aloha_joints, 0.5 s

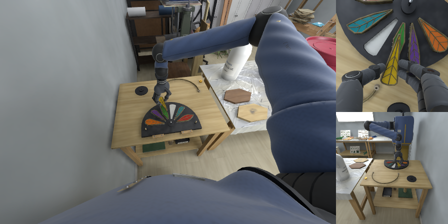R joints 96 22 -108 106 -72 1 53, 699 -3 85, 0 3 -100, -50 86 2, 32, tips 0 -28 176, 15 26 178, -15 27 178. Torso joints 696. Base. Head -4 54. Camera 131 -9 722, 59 -4 -81, -7 -100 0
[1.683, 0.377, -1.891, 1.845, -1.250, 0.024, 0.929, 0.21, 0.000, -0.028, 0.176, 0.015, 0.026, 0.178, -0.015, 0.027, 0.178, 0.696, 0.000, 0.000, 0.000, -0.068, 0.937]

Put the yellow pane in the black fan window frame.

[1.698, 0.500, -1.975, 1.974, -1.195, -0.037, 1.469, 0.11, 0.000, -0.007, 0.169, 0.015, 0.011, 0.173, -0.015, 0.009, 0.173, 0.695, 0.000, 0.000, 0.001, -0.068, 0.936]
